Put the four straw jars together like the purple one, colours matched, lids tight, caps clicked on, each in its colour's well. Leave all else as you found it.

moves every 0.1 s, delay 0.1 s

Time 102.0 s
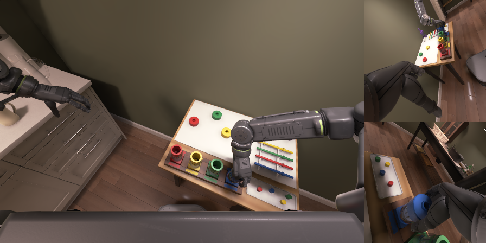C555 R558647288498600501524502403066t513500604i520579605m505579605r492534555l482532550e606559291 L402598326499600500404499473081t513510603i518411604m503410605r489410602l476412586e373544250 E500555

hold
hold
hold
R500500500500501500500t500503500i500497500m500497500
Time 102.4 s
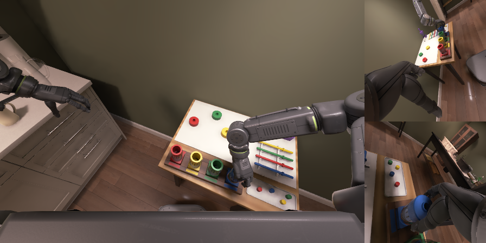C555 R558647288499600501535501406066t513500604i520579605m505579605r492534555l482532550e603558294 L402598326499600500404499473081t513510603i518411604m503410605r489410602l476412586e373544250 E500555

Rt500509500i500492500m500492500
R500500499500502500500t500512500i500488500m500488500
R501500499500502500500t500504500i500498500m500498500
R501500499500503500500t501518499i500492500m500493499r500500499l501501499
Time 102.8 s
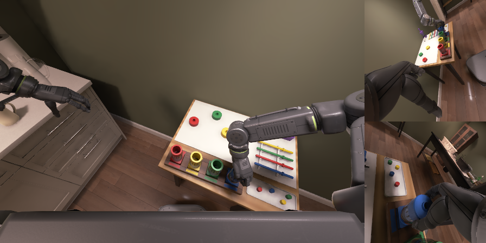C555 R558647288499600501534501406055t513505605i520573605m505573605r492534555l482532550e603558294 L402598326499600500404499473081t513510603i518411604m503410605r489410602l476412586e373544250 E500555

R501500499500507501500t502535493i499485499m500486497r500500497l501501498
R501500499500525501500t504545486i498478497m500479494
R501500498500546500500t504543487i498477497l500500498
R501501498500563500500t505544485i498474495m499476493r500500498l500500498
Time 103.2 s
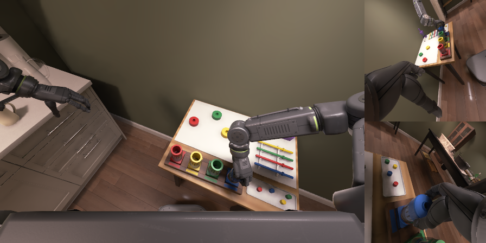C555 R558647288499600501527501404052t512508605i520573605m505573605r492534553l482533548e605558292 L402598326499600500404499473081t513510603i518411604m503410605r489410602l476412586e373544250 E500555

R501501498500572500500r500500498
R502501498500575501500r500500498l501500498
R502501499500577501500i497476496m500478494r500500498
R501502499500577501500t505543486i497478497m500480495r500500498l500501498
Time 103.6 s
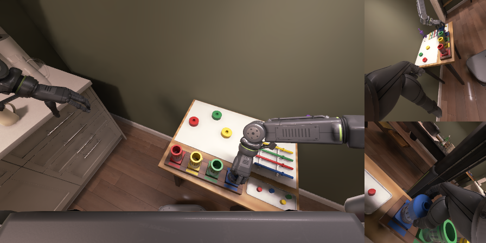C555 R558647288500600502468502405051t512508605i521572605m505571605r492534551l482533546e616560279 L402598326499600500404499473081t513510603i518411604m503410605r489410602l476412586e373544250 E500555

R501502499500577501500t505539489i498480497m500482496r500500498l500500498
R501502499500577501500t505535491i499482498m500484497r500501498
R501503499500575500500t504533492i499483498m500485497l500501499
R501502498500568501500t504532493i498484498
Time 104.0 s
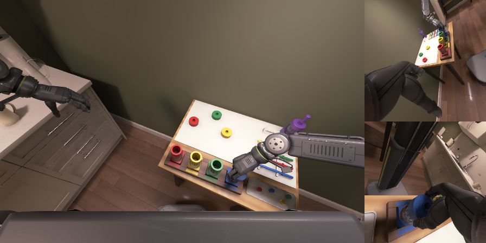C555 R558648288502600502405502469052t512507605i520572605m505571605r492534549l482533544e625559261 L402598326499600500404499473081t513510603i518411604m503410605r489410602l476412586e373544250 E500555

R500502498500559502500m500485497r499501499e507502463
R500502498501551502500t504537490i498480497m500482496
R500502498501547502500t504540488i499478497m500481495
R500502498501546501500t504542487i499477497m500480495r500501499
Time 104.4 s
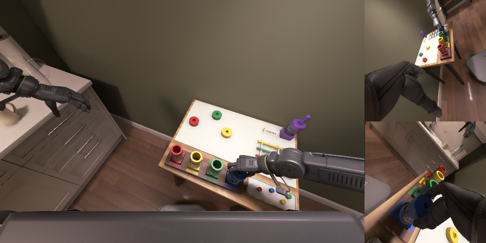C555 R559648288503600500406502535052t513508605i519572605m505572605r491535547l482535543e629559249 L402598327499600500404499473081t513510603i518411604m503410605r489410602l476412586e373544251 E500555

R499502499501541501500t505542487
R500502499501535501500t508541487
R500502500501525501500t511539488i497479497r500501500
Rt514537491i496481498m499481497
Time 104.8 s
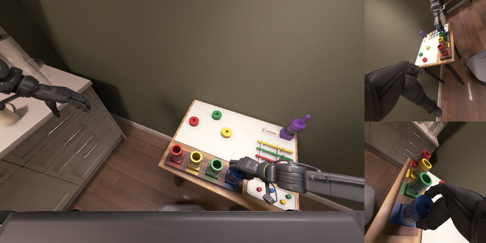C555 R558648288502600499430502572051t506508604i522571605m506572605r492536547l482535543e629560245 L402598327499600500404499473081t513510603i518411604m503410605r489410602l476412586e373544251 E500555

Rt517533492i496484498m498483497
Rt519531494i496486498m498484497
Rt520528495i496487499m498485498
Rt521527496i496488499m498486498
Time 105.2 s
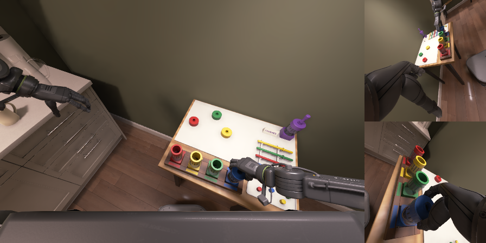C555 R558648288501600500439501579051t504508604i522570605m507573605r492536547l482535543e629561246 L402598327499600500404499473081t513510603i518411604m503410605r489410602l476412586e373543251 E500555

Rt514525496i497489499m498488498
Rt505511500i498495500m499494500
R502502500500501500500t496500500i501500500m500501500
Rt496499499i500501500
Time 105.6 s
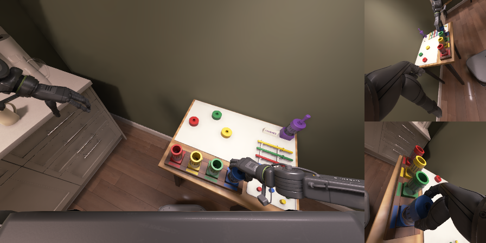C555 R558648288501600500439501579052t509507604i521571605m507573605r492536547l482535543e629561246 L402598327499600500404499473081t513510603i518411604m503410605r489410602l476412586e373543251 E500555

R502501500500502499500t497499499i500502500m500502500
Rt499499499i500502500m500502500
R501500499500500500500t499497500i500504500m500504500
R500497499500495500500t503491500i499510500m499509500r500498502l500499501
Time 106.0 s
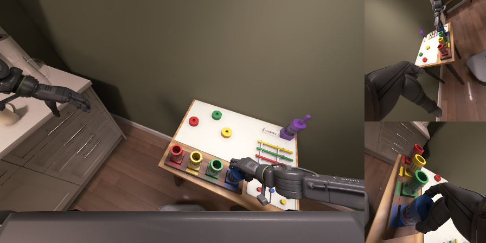C555 R558648288501600500440501580057t506504603i522573605m507575605r492536547l482535543e629561245 L402598327499600500404499473081t513510603i518411604m503410605r489410602l476412586e373543250 E500555

R500493499500489500500t505488501i498514500m499513500r500498503l500498504
R500489499500482500500i498508500r500498506l500499504
R500485499501477500500t504496501m499505500
R501483499501474500500m499499500l500500501
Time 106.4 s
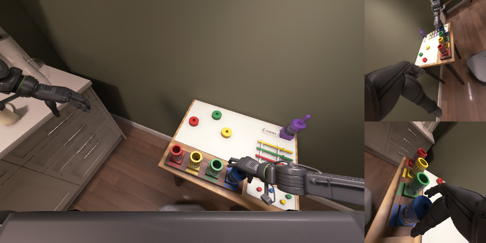C555 R558646288502600499431502572081t510492604i520586606m506588605r492534551l482533547e629560245 L402598327499600500404499473081t513510603i518411604m503410605r489410602l476412586e373544250 E500555

R500482500501473500500m500497500r500500503l500500501
R501483506500473501500t501501500m500497500r500500502l500500501
R501484516500473501500
R502493532500475501500r500500501l501499502
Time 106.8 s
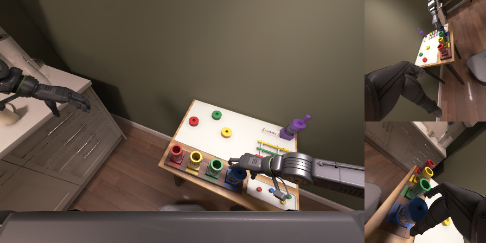C555 R558642288502600500415502553078t512493604i520581607m505586605r492534555l482533548e630557243 L402598327499600500404499473081t513510603i518411604m503410605r489410602l476412586e373544250 E500555

R504505548500477501500
R505515560500481501500l500500501
R505521567500484501500l500500501
R505523569
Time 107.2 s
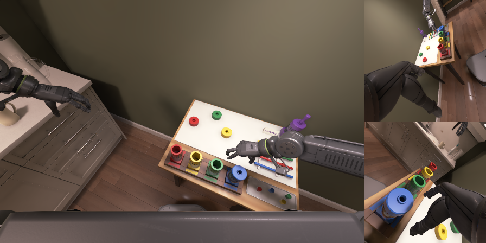C555 R560642301502600500405502530077t512494604i520581607m505585605r492534556l482533550e628560252 L402598327499600500404499473081t513510603i518411604m503410605r489410602l476412586e373544251 E500555

R505524569500495501500
R506525569501497501500
R506526569501495501500
R506526569501492500500
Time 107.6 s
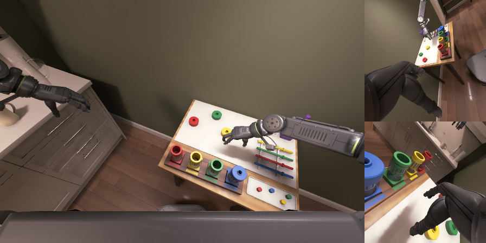C555 R561651325500600500402500521077t512494604i520581607m505585605r492534556l482533550e621569267 L402598326499600500404499473081t513510603i518411604m503410605r489410602l476412586e373544250 E500555

R506526568501490500500
R505527558501490500500
R504529544501492500500
R502524526
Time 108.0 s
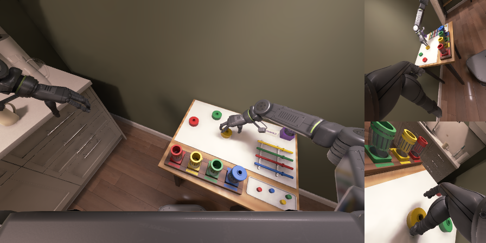C555 R563659346499600500401499511077t512494604i520581607m505585605r492534556l482533550e607579282 L402598326499600500404499473081t513510603i518411604m503410605r489410602l476412586e373544250 E500555

R501516512
hold
hold
hold
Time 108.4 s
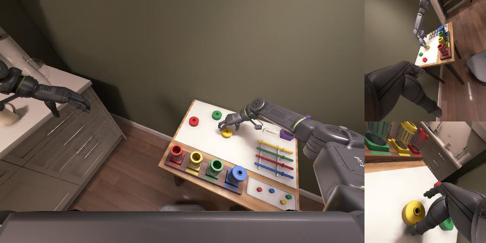C555 R563664351500600500400500508077t512494604i520581607m505585605r492534556l482533550e598584288 L402598326499600500404499473081t513510603i518411604m503410605r489410602l476412586e373544249 E500555

hold
R501507499t500502500i500505498m500499500e494501505
R501514498499500500500t500506500i500501498m500495500
R501519498t500506500i500501499
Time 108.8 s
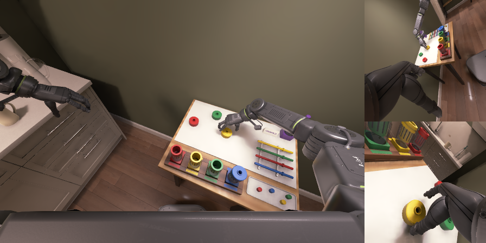C555 R563664351500600501400500508076t512494604i520581607m505585605r492534556l482533550e597584288 L402598326499600500404499473081t513510603i518411604m503410605r489410602l476412586e373544250 E500555

R501520498t500506500m500495500
R500518499t500506500i500497499m500495500
R500514499t500506500m500495500
R501509499t500506500i500496500m500495500
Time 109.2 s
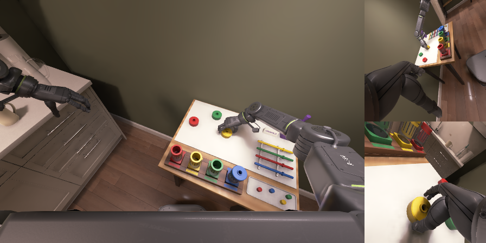C555 R563671351500600499400500508064t512503604i519580605m505578605r492534556l482533550e593587290 L402598326499600500404499473081t513510603i518411604m503410605r489410602l476412586e373544250 E500555

Rt500506500i500495500m500495500
Rt500505500i500494500m500495500
Rt500500501m500500501
Rt500501500i501500500m500499500
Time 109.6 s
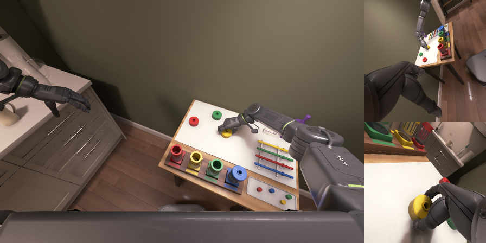C555 R563673351500600500400500508056t512507604i519575605m505575605r492534556l482533550e591589290 L402598326499600500404499473081t513510603i518411604m503410605r489410602l476412586e373544250 E500555

Rt501516499i500494500m500494499r500500499l500500499
Rt502531494i499487500m500486497r500500497l501500498
Rt503540489i498481499m499481496
Rt503538490l501500498
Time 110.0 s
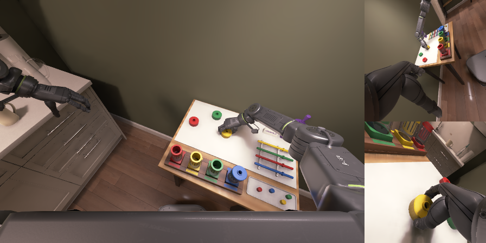C555 R564673351500600500400500508053t513509604i520574605m505574605r492534554l482533549e591589290 L402598326499600500404499473081t513510603i518411604m503410605r489410602l476412586e373544250 E500555

Rt503538489i499479498m500479496r500500498l501500498
Rr500500498
Rr500500498l500500498
hold
